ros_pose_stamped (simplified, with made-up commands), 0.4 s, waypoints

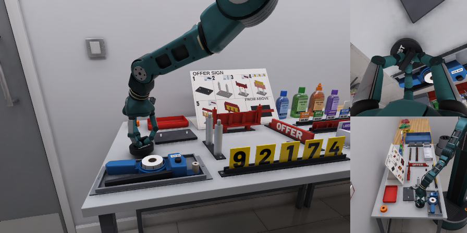R 615 -5 48, 0 0 -100, -96 29 0, 15, tips 0 -19 152, 12 7 151, -13 8 151. Base. Camera 234 349 273, 54 -79 -27, -83 -56 -3
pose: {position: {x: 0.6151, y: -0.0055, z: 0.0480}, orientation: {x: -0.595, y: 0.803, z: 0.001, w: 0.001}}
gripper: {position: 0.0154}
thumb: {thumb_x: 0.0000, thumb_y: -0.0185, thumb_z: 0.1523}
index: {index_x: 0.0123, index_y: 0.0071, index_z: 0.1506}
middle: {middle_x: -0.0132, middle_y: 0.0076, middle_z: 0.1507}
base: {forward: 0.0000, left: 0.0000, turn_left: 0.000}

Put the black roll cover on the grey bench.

pose: {position: {x: 0.6138, y: -0.0059, z: 0.0352}, orientation: {x: -0.595, y: 0.804, z: 0.000, w: 0.002}}
gripper: {position: 0.0008}
thumb: {thumb_x: 0.0000, thumb_y: -0.0131, thumb_z: 0.1503}
index: {index_x: 0.0108, index_y: 0.0036, index_z: 0.1498}
middle: {middle_x: -0.0126, middle_y: 0.0051, middle_z: 0.1505}
base: {forward: -0.0003, left: 0.0000, turn_left: 0.000}
